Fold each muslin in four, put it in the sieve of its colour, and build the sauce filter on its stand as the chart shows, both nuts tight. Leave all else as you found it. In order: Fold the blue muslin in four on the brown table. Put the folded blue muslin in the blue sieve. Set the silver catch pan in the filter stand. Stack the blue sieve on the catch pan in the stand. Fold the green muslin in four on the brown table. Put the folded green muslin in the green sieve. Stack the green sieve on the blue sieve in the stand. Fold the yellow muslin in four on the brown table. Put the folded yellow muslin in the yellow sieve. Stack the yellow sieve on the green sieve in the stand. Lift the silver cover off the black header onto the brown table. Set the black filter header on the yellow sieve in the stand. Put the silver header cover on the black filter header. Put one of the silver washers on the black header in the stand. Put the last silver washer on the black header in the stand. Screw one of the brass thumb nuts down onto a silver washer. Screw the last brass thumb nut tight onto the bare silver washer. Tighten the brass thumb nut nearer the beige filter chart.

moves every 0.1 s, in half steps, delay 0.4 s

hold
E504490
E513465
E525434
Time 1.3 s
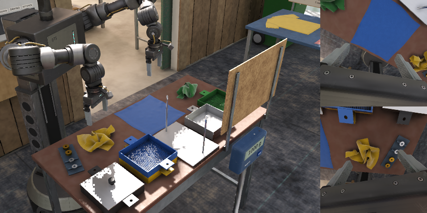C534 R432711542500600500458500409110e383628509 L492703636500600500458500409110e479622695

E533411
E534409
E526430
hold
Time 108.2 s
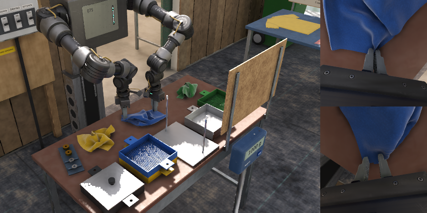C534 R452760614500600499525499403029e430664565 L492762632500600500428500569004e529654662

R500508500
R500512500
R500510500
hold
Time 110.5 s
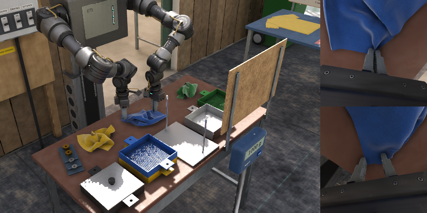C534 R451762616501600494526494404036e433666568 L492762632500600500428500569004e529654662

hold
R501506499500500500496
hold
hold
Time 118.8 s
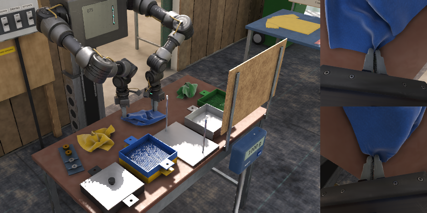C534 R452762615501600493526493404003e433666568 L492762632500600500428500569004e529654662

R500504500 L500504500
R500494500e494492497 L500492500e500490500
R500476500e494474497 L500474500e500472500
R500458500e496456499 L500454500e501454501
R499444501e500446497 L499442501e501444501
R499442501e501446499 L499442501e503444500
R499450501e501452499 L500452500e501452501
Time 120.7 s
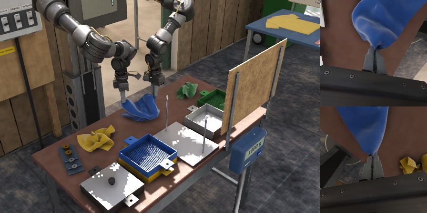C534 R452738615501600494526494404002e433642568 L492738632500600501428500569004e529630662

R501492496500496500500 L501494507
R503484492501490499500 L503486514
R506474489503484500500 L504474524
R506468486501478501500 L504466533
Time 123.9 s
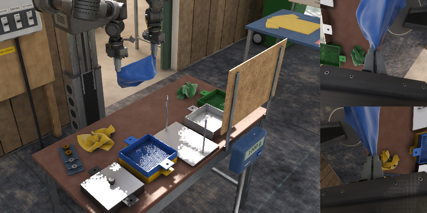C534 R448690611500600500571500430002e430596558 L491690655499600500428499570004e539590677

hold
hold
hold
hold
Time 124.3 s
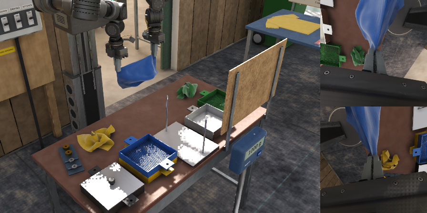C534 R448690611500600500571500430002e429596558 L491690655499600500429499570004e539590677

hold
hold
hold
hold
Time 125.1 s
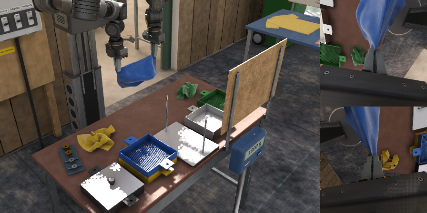C534 R448690611500600500571500430002e429596558 L491690655499600500428499570004e539590677

R501496499501500499500 L503508497497500503500
R506492497503500497500 L503518494493500507500
R513486496504498496500 L504530490489500511500
R516480496506498494500 L504538485483500514500
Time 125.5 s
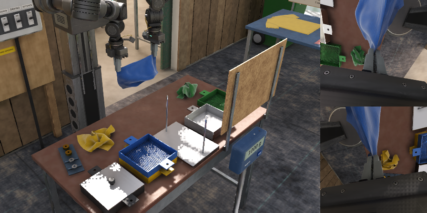C534 R448690611500600500571500430002e429596558 L491690655499600500428499570004e539590677

R518478496506500494500 L506542483481500515500
R517478497507500493500 L504542482483500517500
R516480496507500493500 L502540482483500517500
R516480496506500492500 L500538480480500517500
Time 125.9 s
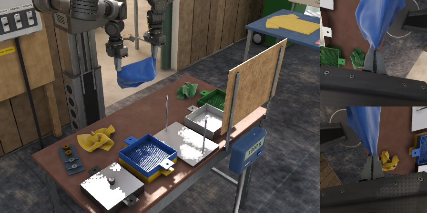C534 R449689610502600502571500430002e428595557 L491693654495600496429499570004e542594681

R516482496507500493500 L500536480480500517500
R517484497507498493500 L503534480483498517500
R517484497507498493500 L502534482483498517500
R517486497506500494500 L499534479483500517500
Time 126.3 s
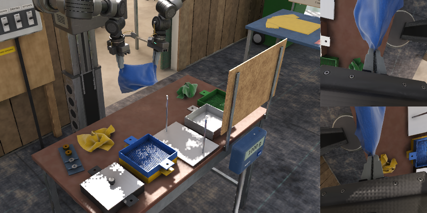C534 R452684609506600507571500430002e423593554 L492702650484598485429499570004e548606693

R517486497506500494500 L496534479481500515500e502548545
R516486496506500494500 L496534476483500517500
R516486496507500493500 L495534474483500517500
R517486497507500493500 L492532472483500517500
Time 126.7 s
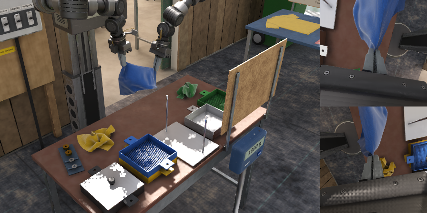C534 R456681609511599511572500430002e419593551 L493708646473593473428500570004e551618705

R517488497507500493500 L489532472483500517500
R517488497506500494500 L488530470483500517500
R517488497506500494500 L488530467483500517500
R516488499506500494500 L485530467483500517500
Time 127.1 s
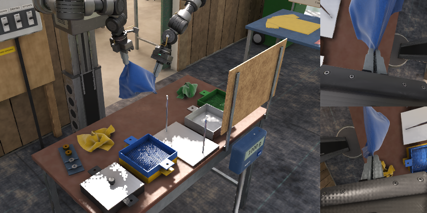C534 R459678608515598515572500430002e416593549 L492715641463585462428500570004e551627712

R516488499507500493500 L482528467484500515500
R514488500507500493500 L482526467484500515500
R514488500507500493500 L479522467484500515500
R514488500506500494500 L479522470486500514500
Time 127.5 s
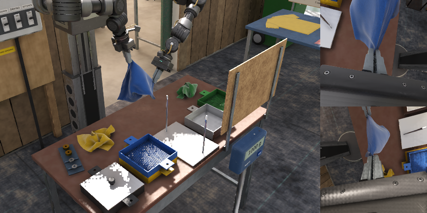C534 R463676608519596519572500430002e414594548 L490721635454575453428500570004e549637715

R513488502504500493500 L479520470487498513500e482536484
R513488502504500493500 L478520469489500511500
R510490502506500494500 L476520470489500511500
R511490500506500494500 L474518467489500511500
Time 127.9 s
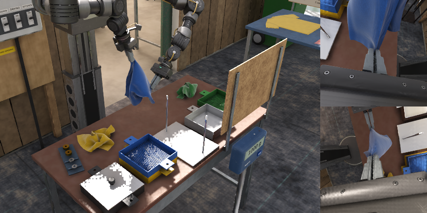C534 R466675608523594524572500430002e412595546 L487726628446564445428500570004e545646715

R510488502506500494500e489498494 L471518467491500511500
R511486503506500494500e490496496 L471516467493500510500
R508488503504500496500e493494498 L476514473494500508500
R506490503504500496500 L480514483496500507500
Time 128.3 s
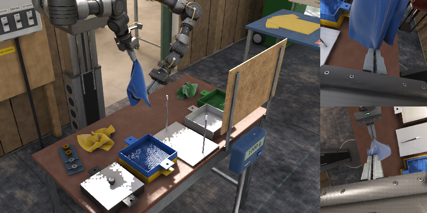C534 R468674608526593526572500430002e410596545 L483728622441553439428501570004e542653712

L489510491
L493510498
L496508501503500497500
hold
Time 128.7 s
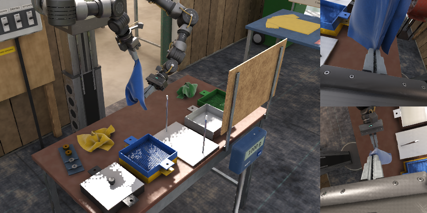C534 R470673608528591529572500430002e409596545 L478730615438544435428500570004e537660708

hold
L500500500500500500500
hold
hold
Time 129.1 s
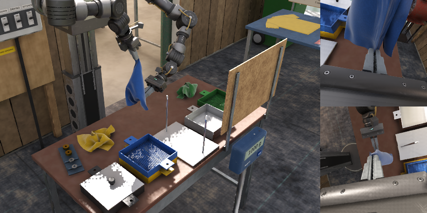C534 R471673609529591530572500430002e409596545 L476730614437541434428500569004e536662707

hold
L496506501503500500540
L497506503503500500540
L497506503504500499540
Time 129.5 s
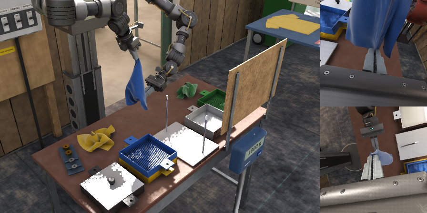C534 R471672609529591530572500430002e409596545 L477730614437540433428501569004e536662708

L497498497501502499537
hold
L499498499500500500500
hold
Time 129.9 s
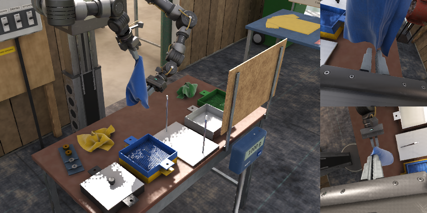C534 R471672609530591530572500430002e409596545 L477731614437540434428501569018e536662708

hold
hold
hold
L500500500
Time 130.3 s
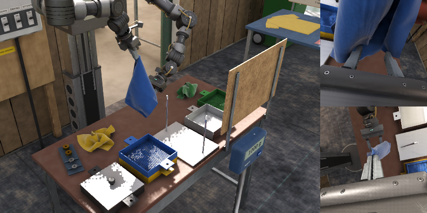C534 R471672609530591530572500430002e408596545 L476730614437541434428501570055e536662707

hold
hold
hold
hold
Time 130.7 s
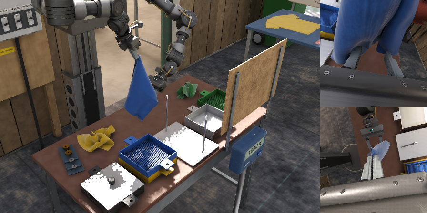C534 R471672609530591530572500430002e408596545 L476730614437541434428501569055e536662707

hold
hold
hold
hold
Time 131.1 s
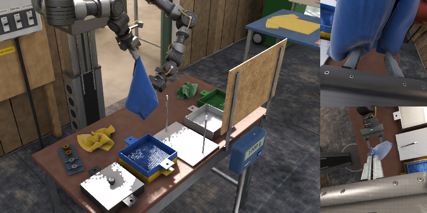C534 R471672609530591530572500430002e408596545 L476730614437541434428501569055e536662707

hold
hold
hold
hold
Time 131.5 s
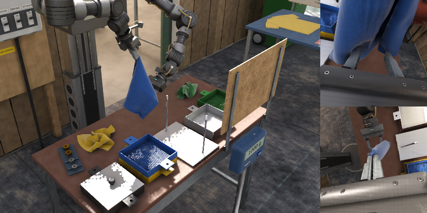C534 R471672609530591530572500430002e408596545 L476730614437541434428501569055e536662707

hold
hold
hold
hold
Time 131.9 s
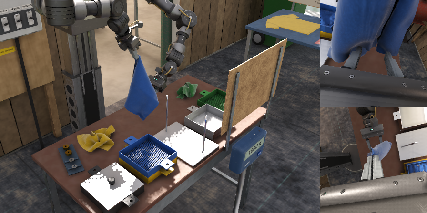C534 R471672609530591530572500430002e408596545 L476730614437541434428501569055e536662707

hold
hold
hold
hold
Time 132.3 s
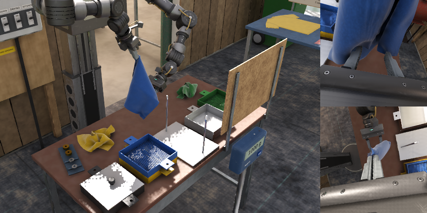C534 R471672609530591530572500430002e408596545 L476730614437541434428501569055e536662707

hold
hold
hold
hold
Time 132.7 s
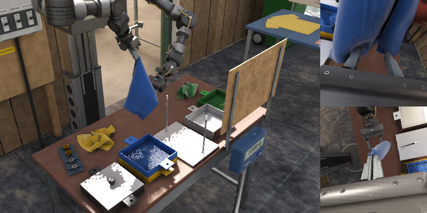C534 R471672609530591530572500430002e408596545 L476730614437541434428501569055e536662707

hold
hold
hold
hold
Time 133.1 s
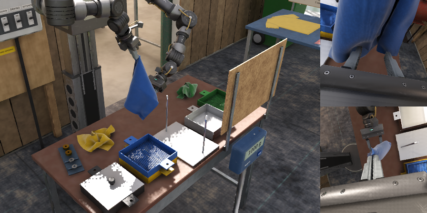C534 R471672609530591530572500430002e408596545 L476730614437541434428501569055e536662707

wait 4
L504502513501496499500
L507504527504494499495
L511502540504488499500
L511496545504484499490
L509492547501482499497
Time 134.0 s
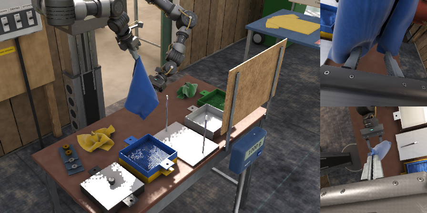C534 R471672609530591530572500430002e408596545 L476730614437541434428501569055e536662707

L504490541501482499500
L494492531500478500500
L487492524500472500500
L480494522500468500497
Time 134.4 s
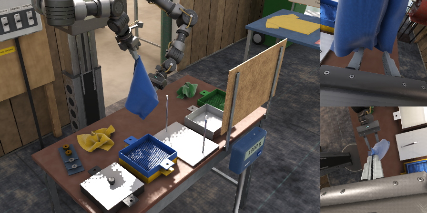C534 R471672609530591530572500430002e408596545 L478731620442543431423500564045e537661715

L477492522500466500496e473532541
L476492524500464500500e467538538
L476492524500464500500
L477494522500464500500
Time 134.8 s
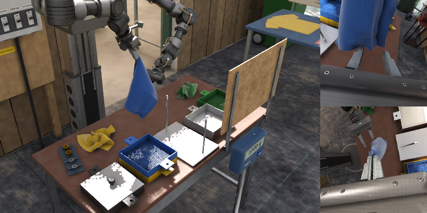C534 R471672609530591530572500430002e408596545 L478729627453544423414500552047e536663726

L479494518499464501500
L483496514499464501500
L487496510499464499497
L491496503499464499500
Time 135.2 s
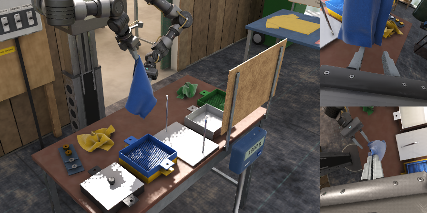C534 R471672609530591530572500430002e408596545 L473727632473544414405500530043e530670734

L492496497500464500500
L489496489500464500500e407562487
L486496483500462500500e394562477
L482498479499462499500e383562469
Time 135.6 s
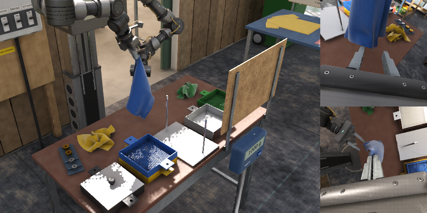C534 R471672609530591530572500430002e408596545 L470726634494544410400499506043e518681740

L479500476499464499500e377554466
L482500479499470499500e390542470
L486498483500478500500e411528480
L492498491500488500500
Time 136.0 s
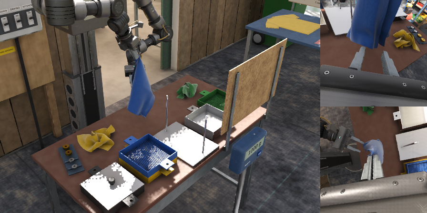C534 R471672609530591530572500430002e408596545 L468726633516544412402499482040e501693739

hold
hold
hold
L500500500
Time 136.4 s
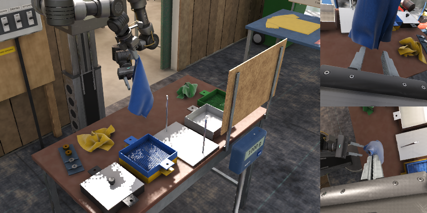C534 R470672609530591530572500430002e408596545 L465726629534544417408499462040e480701733

hold
hold
hold
hold
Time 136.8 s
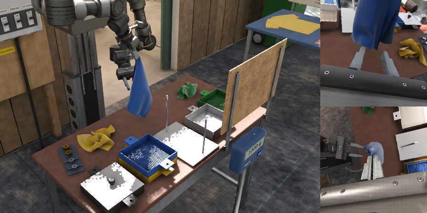C534 R471672609530591530572500430002e408596545 L464726629536544418408499460040e477702733

hold
hold
hold
hold
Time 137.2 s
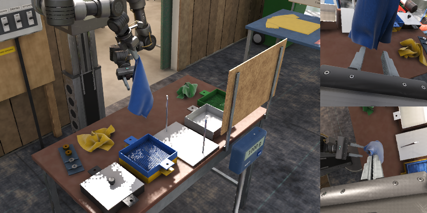C534 R471672609530591530572500430002e408596545 L464726629536544417408499460040e477702733

hold
hold
hold
hold
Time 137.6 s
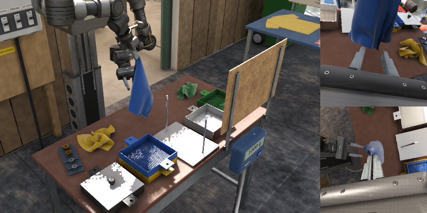C534 R471672609530591530572500430002e408596545 L464726629536544417408499460040e477702733

hold
hold
hold
hold
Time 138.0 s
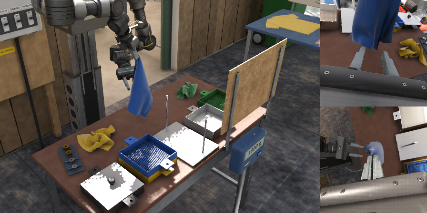C534 R471672609530591530572500430002e408596545 L464726629536544417408499460040e477702733

hold
hold
hold
hold
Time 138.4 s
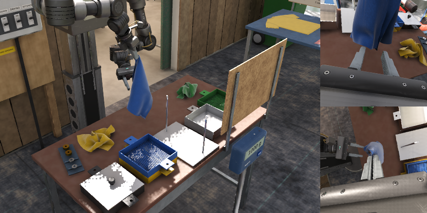C534 R471672609530591530572500430002e408596545 L464726629536544417408499460040e477702733

hold
hold
hold
hold
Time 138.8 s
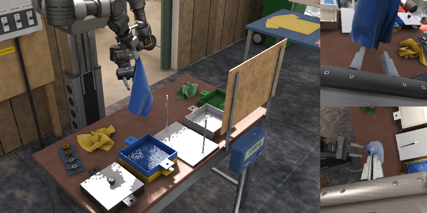C534 R471672609530591530572500430002e408596545 L464726629536544417408499460040e477702733

L496500496501500499497
L492502491500500497493e480504500
L489504486e475504497
L486506483499500499495e477504491
L485506481e483504483
L486508483497500500500
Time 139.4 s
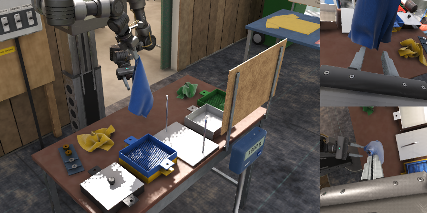C534 R471672609530591530572500430002e408596545 L464726629536544418408500460040e477702733

L490508484
L495508486
L499508484
L502508484
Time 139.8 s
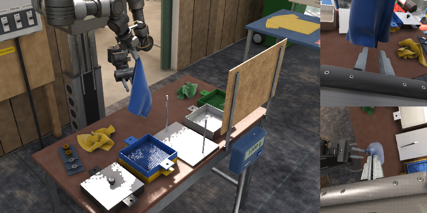C534 R471672609530591530572500430002e408596545 L461727625536543417408500460028e473703731

L506510480
L507510479
L512510478
L514510480
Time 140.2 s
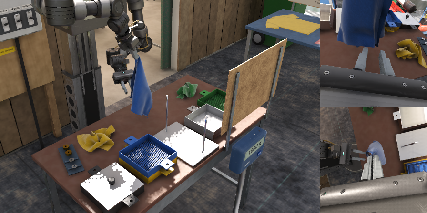C534 R471672609530591530572500430002e408596545 L460728622536542417408500460028e471704729

L516508482
L513506487
hold
L501502499
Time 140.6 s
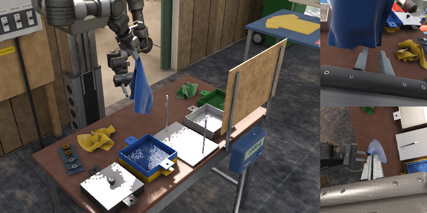C534 R471672609530591530572500430002e408596545 L462730618536542417408500460028e472704725

hold
hold
hold
hold
